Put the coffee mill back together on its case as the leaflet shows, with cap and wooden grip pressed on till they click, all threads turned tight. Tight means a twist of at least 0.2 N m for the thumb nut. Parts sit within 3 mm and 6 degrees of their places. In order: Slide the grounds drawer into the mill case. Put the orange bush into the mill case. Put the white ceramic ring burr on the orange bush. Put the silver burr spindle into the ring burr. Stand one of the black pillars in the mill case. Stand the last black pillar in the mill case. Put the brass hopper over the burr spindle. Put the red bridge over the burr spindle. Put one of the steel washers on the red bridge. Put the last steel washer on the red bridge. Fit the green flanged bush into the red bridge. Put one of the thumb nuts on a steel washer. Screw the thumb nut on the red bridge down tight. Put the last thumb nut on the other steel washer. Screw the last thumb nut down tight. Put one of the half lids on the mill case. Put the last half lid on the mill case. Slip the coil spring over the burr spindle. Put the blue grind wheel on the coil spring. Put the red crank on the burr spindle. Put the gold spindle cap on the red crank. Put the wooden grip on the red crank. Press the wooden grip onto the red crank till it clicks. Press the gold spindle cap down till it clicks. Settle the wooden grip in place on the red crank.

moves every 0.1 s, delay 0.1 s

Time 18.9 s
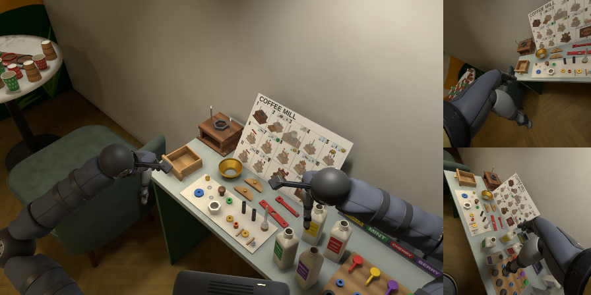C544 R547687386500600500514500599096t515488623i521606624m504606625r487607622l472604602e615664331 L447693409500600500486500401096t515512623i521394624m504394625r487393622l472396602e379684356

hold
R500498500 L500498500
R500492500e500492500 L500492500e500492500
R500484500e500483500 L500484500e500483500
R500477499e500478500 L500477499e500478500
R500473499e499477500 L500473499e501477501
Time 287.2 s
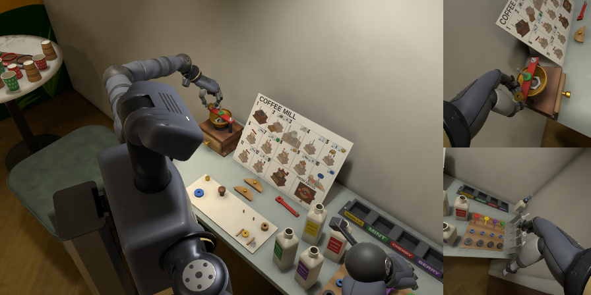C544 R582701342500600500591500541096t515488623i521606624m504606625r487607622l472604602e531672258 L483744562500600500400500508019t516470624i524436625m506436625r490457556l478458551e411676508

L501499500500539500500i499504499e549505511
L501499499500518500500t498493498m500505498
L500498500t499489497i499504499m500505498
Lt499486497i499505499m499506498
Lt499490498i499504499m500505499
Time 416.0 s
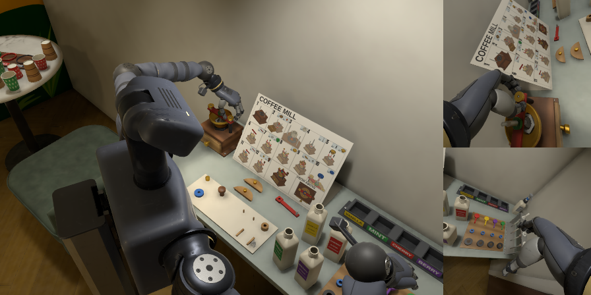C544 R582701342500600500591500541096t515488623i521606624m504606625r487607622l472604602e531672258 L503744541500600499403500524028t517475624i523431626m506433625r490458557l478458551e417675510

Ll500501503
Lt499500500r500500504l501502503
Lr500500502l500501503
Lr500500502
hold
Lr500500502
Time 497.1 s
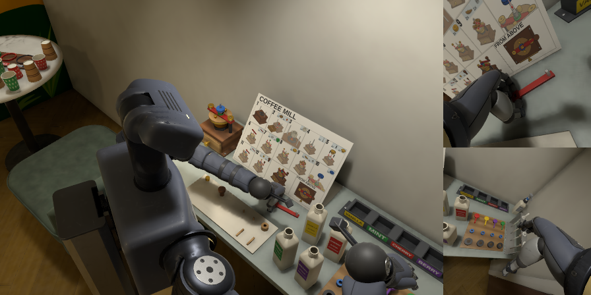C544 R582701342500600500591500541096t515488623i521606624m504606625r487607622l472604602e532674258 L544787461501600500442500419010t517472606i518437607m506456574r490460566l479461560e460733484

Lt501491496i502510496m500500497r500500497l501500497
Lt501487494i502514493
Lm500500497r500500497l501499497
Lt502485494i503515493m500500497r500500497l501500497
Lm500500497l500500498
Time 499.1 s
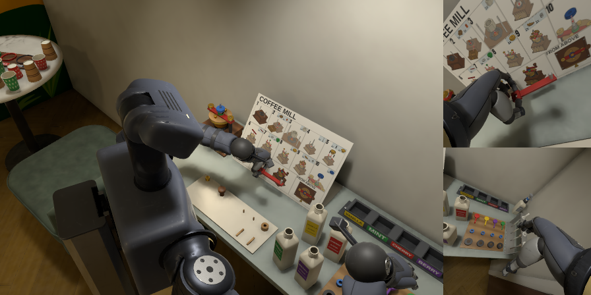C544 R582701342500600500591500541096t515488623i521606624m504606625r487607622l472604602e532674258 L530764486503600498438500421008t518470607i519438608m506455562r490457556l478458551e442715501

L477474543499502499500
L477474542499502499500
L476475542499502499500
L476475543499502499500
L476476544499502499500
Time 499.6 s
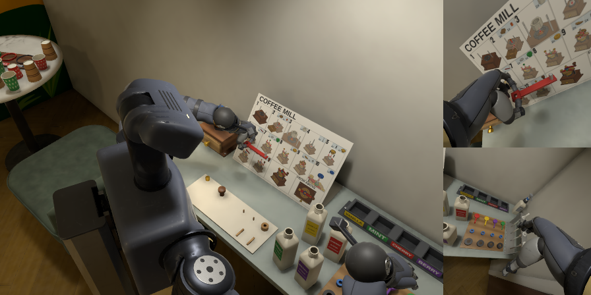C544 R582701342500600500591500541096t515488623i521606624m504606625r487607622l472604602e532674258 L517750508505600496435500424008t518470607i519438608m506455562r490457556l478459551e422692509

L476476543499502499500
L476476544499502499500
L476477544499502499500
L475479544499502499500e484468491
L476481543499502499500e485476491
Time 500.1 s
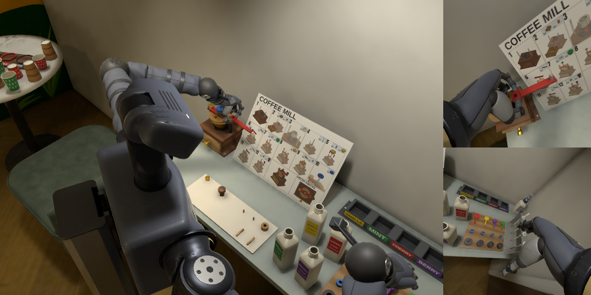C544 R582701342500600500591500541096t515488623i521606624m504606625r487607622l472604602e532674258 L504737532506600494432500427008t518470607i519438608m506455562r490457556l478459551e408668506

L478484539499502498500
L481489534
L485496527500501499500
L489503520500501500500
L494508511500501500500
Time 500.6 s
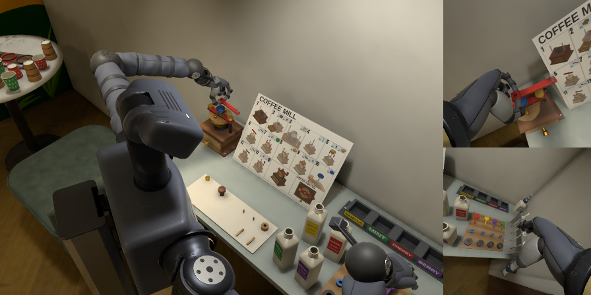C544 R582701342500600500591500541096t515488623i521606624m504606625r487607622l472604602e532674258 L494732550509599493430501429008t518470607i519438608m506455562r490457556l478459551e404659503

L498511503
L500507500
L500503499
L500500499
Lt503485493
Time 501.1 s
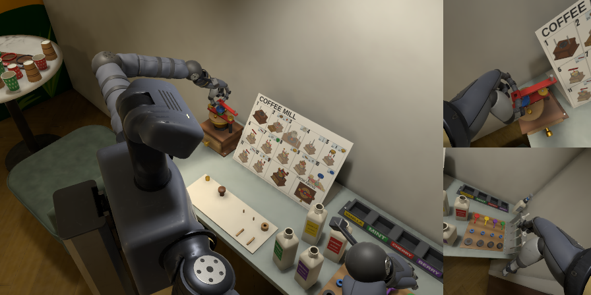C544 R582701342500600500591500541096t515488623i521606624m504606625r487607622l472604602e532674258 L493735552508599493429501429008t518470607i519438608m506455562r490457556l478459551e404661504

hold
hold
L500499500499500499500
L500499500498500498500
L500499500496499497500
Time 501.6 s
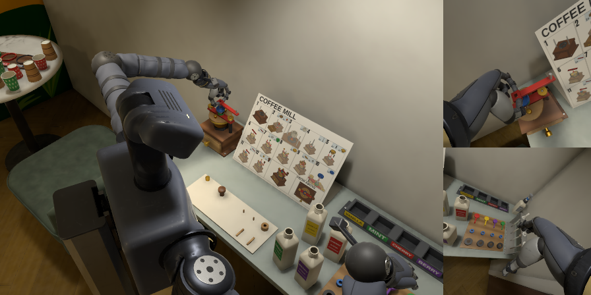C544 R582701342500600500591500541096t515488623i521606624m504606625r487607622l472604602e532674258 L493735551509599492429501429009t519470607i519438608m506455562r490457556l478459551e404660504

L500500500495499496500
L500500501495499496500
L500499501495498495500
L500499500496498496500
L499499500498499498500
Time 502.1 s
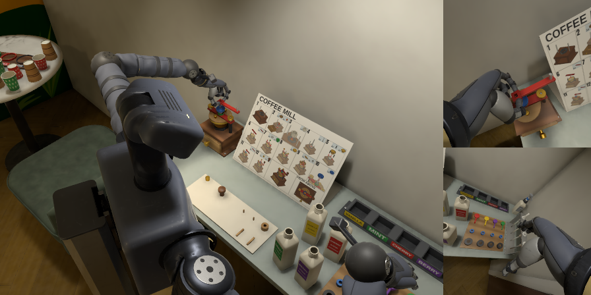C544 R582701342500600500591500541096t515488623i521606624m504606625r487607622l472604602e532674258 L494735551517597484431500427009t520470607i519438608m506455562r490457556l478459551e404661503

L500499500499500499500
hold
hold
hold
hold
L500500500500501500500
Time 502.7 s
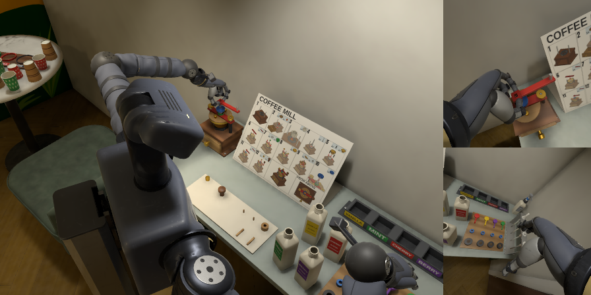C544 R582701342500600500591500541096t515488623i521606624m504606625r487607622l472604602e532674258 L494735551518597483431500427009t520470607i519438608m506455562r490457556l478459551e403661503

L500500500499502500500
L499500500498503500500
L499500500498503499500
L500501500499503499500
L500501500499503499500
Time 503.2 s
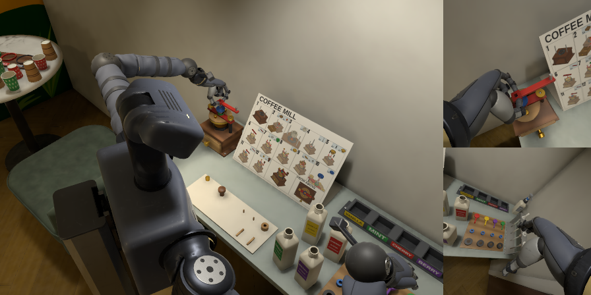C544 R582701342500600500591500541096t515488623i521606624m504606625r487607622l472604602e532674258 L493735551518596480428499430009t520470607i519438608m506455562r490457556l478459551e404662503

L500502500499502500500
L500504500
L500504500
L499503500
hold
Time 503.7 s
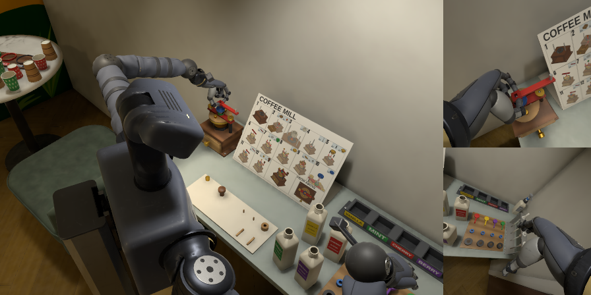C544 R582701342500600500591500541096t515488623i521606624m504606625r487607622l472604602e532674258 L493736551518596478427498432009t520470607i519438608m506455562r490457556l478459551e404663504

Lt500485492
hold
hold
L500502500
L500504500
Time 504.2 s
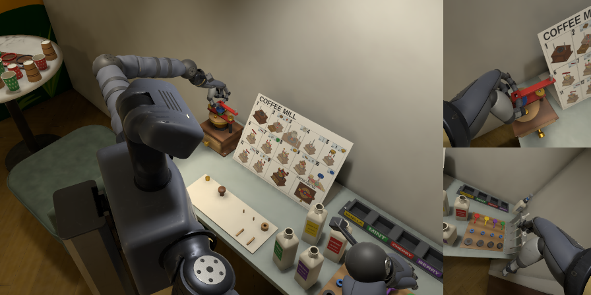C544 R582701342500600500591500541096t515488623i521606624m504606625r487607622l472604602e532674258 L493737551518596479427498432009t519470607i519438608m506455562r490457556l478459551e404663504

L500506500
L500506500
L500505499
hold
L500501500
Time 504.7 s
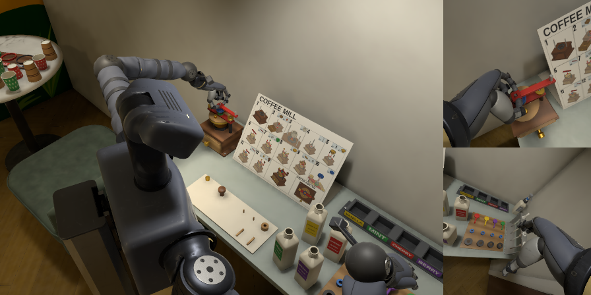C544 R582701342500600500591500541096t515488623i521606624m504606625r487607622l472604602e532674258 L493740551518596478427498432009t519470607i519438608m506455562r490457556l478459551e405664504

L500500500
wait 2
L500500500
L500501500
L500502500
L500503500
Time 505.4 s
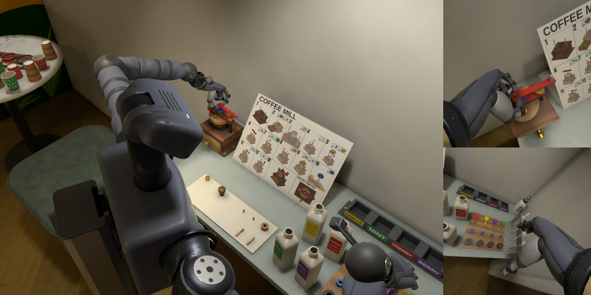C544 R582701342500600500591500541096t515488623i521606624m504606625r487607622l472604602e532674258 L493740551518596479427498432009t519470607i519438608m506455562r490457556l478459551e405664504

L500503500
L500502500
hold
hold
Lt500489495i501512494
Lt500496498i500504498
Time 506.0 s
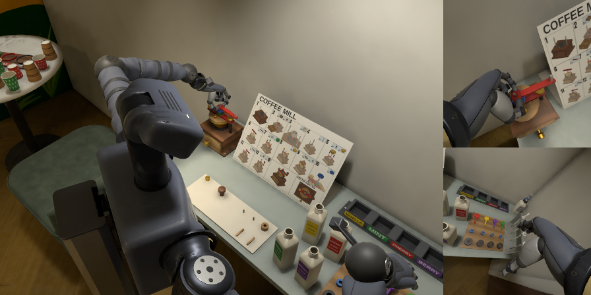C544 R582701342500600500591500541096t515488623i521606624m504606625r487607622l472604602e532674258 L493741551518596478427498432009t519470607i519438608m506455562r490457556l478459551e405665505

Lt500501500i500499500
Lt500503500i500498500
Lt500504500i500497500
Lt500505501i500496500
Lt499504500i499494500m500501505r500502504l500501504
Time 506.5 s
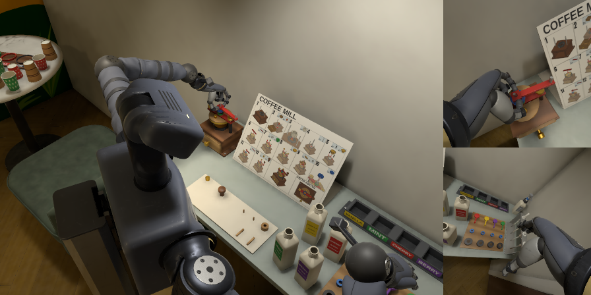C544 R582701342500600500591500541096t515488623i521606624m504606625r487607622l472604602e532674258 L493741551518596478427498432012t519473607i519436608m506455562r490457556l478459551e405665505

Li499496499m500501506r500501504l500501503
Lt498501499m500499507r500502507l501502506
Lt499500499m500500506r500501504l500500503
Li499500500m500500505r500500503l500500503
Lt500499500m500501504r500500502l500500502
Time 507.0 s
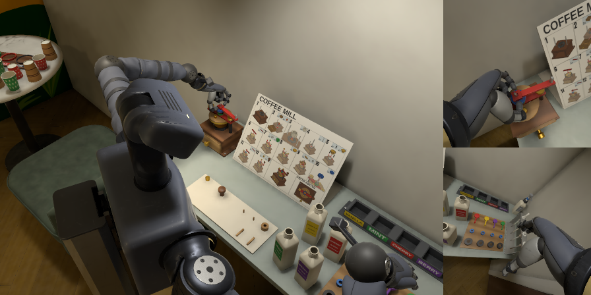C544 R582701342500600500591500541096t515488623i521606624m504606625r487607622l472604602e532674258 L493741551518596478427498432019t517476606i518430607m506456570r490459562l478460556e405665505

Lr500500502
L500497499r500500502
L500492499r500500502l501500501
L500485500
L500481500r500501501
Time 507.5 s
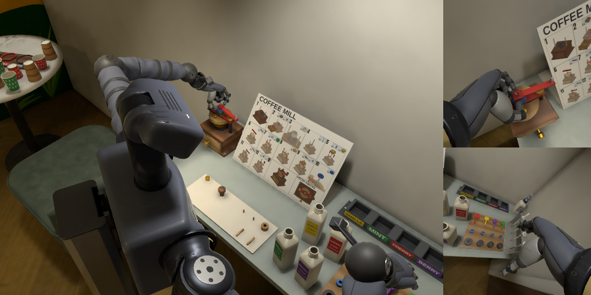C544 R582701342500600500591500541096t515488623i521606624m504606625r487607622l472604602e532674258 L493740551518596478427498432017t517476606i517430607m506457574r490459565l478460558e405664504

L500482500l500501501
L499487500
L500494500
L500498500
hold
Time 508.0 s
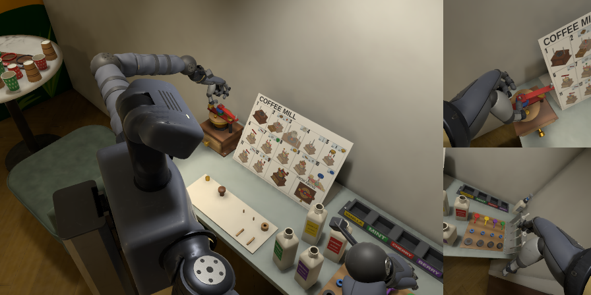C544 R582701342500600500591500541096t515488623i521606624m504606625r487607622l472604602e532674258 L493732551518596479427498432017t517475606i517430607m506457574r490460566l478461560e403662503

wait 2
Lt500501501i500499502m500500501
Lt500506509i500492511m499499512
Lt502519516i501478517m499486534
Lt499530515i504470513m499456547
Lt498529508i505477506m501442537
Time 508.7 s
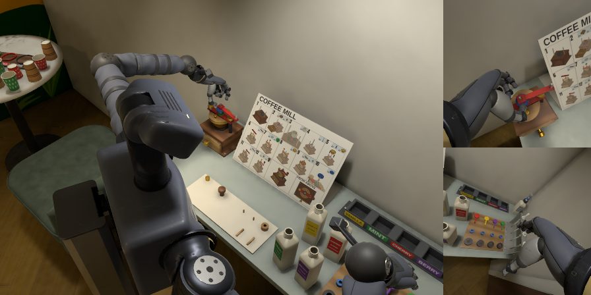C544 R582701342500600500591500541096t515488623i521606624m504606625r487607622l472604602e532674258 L493732551518596478427498432040t518487619i517414623m505451599r490460566l478461560e403662503

Lt498518501i505489501m501452516
Lt498507499i504495499m501475502
Lt499503499
hold
hold
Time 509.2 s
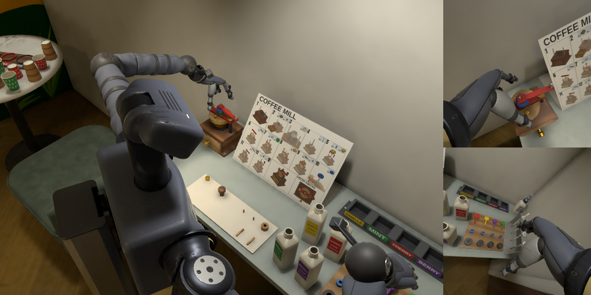C544 R582701342500600500591500541096t515488623i521606624m504606625r487607622l472604602e532674258 L493732551518596478427498432096t515512623i524398626m506394626r490460566l478461560e403662503

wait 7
L500494499t500489502i500503500m500505500
L500488497500502500500t500483502i500509500m500511500
L498485491501505500500t500484501m500511500
L496487484501508501500t500489500m500511500
L494495475501512501500t499490500i500507499m500511500
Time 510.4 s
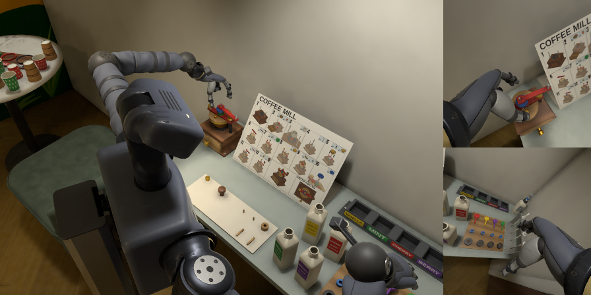C544 R582701342500600500591500541096t515488623i521606624m504606625r487607622l472604602e532674258 L493728549517596479424499436074t516496625i523408626m506405626r490460566l478461560e402660502

L493503467502516501500t499486500i500510500m500512500
L492512462502519501500t500487500i500510500m500512500
L491518459502520501500t500490500i500511500m500512500
L491522458502520501500t500491500i500511500m500512500
L491523459503520501500t500498500i500512500m500508500
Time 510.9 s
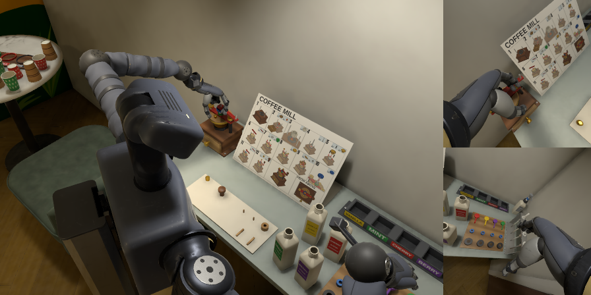C544 R582701342500600500591500541096t515488623i521606624m504606625r487607622l472604602e532674258 L488733530508597479407499463042t515479625i523421626m506423626r490460566l478461560e397656499

L492525460502520500500t500497500i500506500m500506500
L492526461502520500500t500499499i500501499m500501499
L492527461502519500500t501491498i500503499m500504498r500500499l501499499
L491528462502518500500t500498500i500503500m500502500r500499500l501500500
L492529463502518499500t501494499i500504500m500504500r500500499l500500499
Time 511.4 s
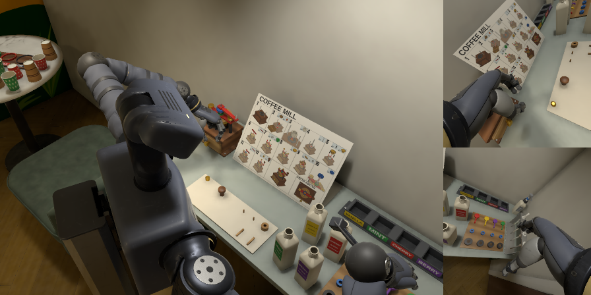C544 R582701342500600500591500541096t515488623i521606624m504606625r487607622l472604602e532674258 L484747508500598482400499498026t515472624i523431625m506432624r490460566l479461559e395658498

L492530465502517499500t501488497i499507499m500507499r500500497l500500498
L494530471502514500500t500502500i501500500m500499500r500500501l500500501
L495529477502512500500i500498500r500500501l500500501
L496526485501508500500t499509502
L498523492501504500500
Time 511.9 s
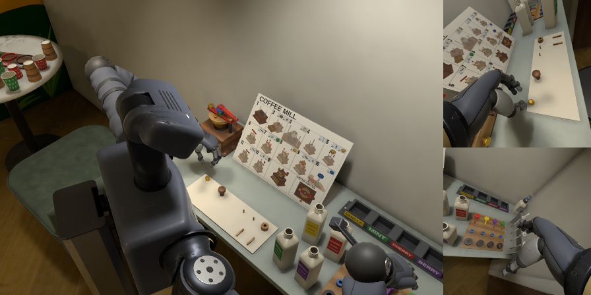C544 R582701342500600500591500541096t515488623i521606624m504606625r487607622l472604602e532674258 L480762493497599486403500525024t515472624i524433625m506433625r490460566l479461560e399663501

L499518497
L500512499
L500506500
hold
hold
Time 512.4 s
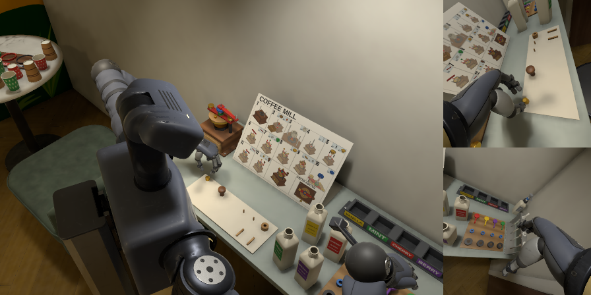C544 R582701342500600500591500541096t515488623i521606624m504606625r487607622l472604602e532674258 L480770492496599487404500527027t515474624i523432625m506432625r490460566l478461560e402668503

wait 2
L499503500
L498507500
L498514500
L498518500
L498519500
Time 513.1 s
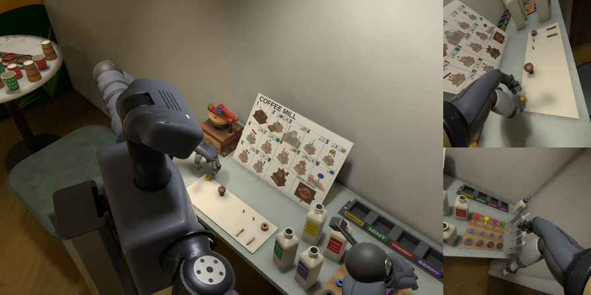C544 R582701342500600500591500541096t515488623i521606624m504606625r487607622l472604602e532674258 L479774491496599487404500527027t515474624i523432625m506432625r490460566l478461560e403669504

L499516500
L500511500
L500505499
hold
L499500500
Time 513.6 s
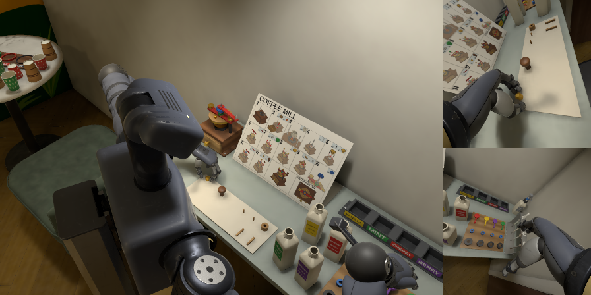C544 R582701342500600500591500541096t515488623i521606624m504606625r487607622l472604602e532674258 L479780491496599487404500527027t515474624i523432625m506432625r490460566l478461560e406673506

hold
hold
Lt500496500i500503500m500503500
Lt500495500m500504500
Lt500495500i500504500m500504500
Lt500496500i500504500m500504500
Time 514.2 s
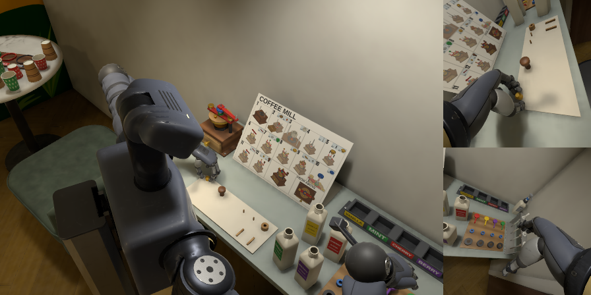C544 R582701342500600500591500541096t515488623i521606624m504606625r487607622l472604602e532674258 L479780491496599487404500527021t515470624i523435625m506435625r490460566l478461560e406673506

Lt500496500m500504500
Lt500496500i500504500m500504500
Lt500496500i500504500m500505500
Lt500501500i500504500m501500500
Lt500496499i500500499m500501499
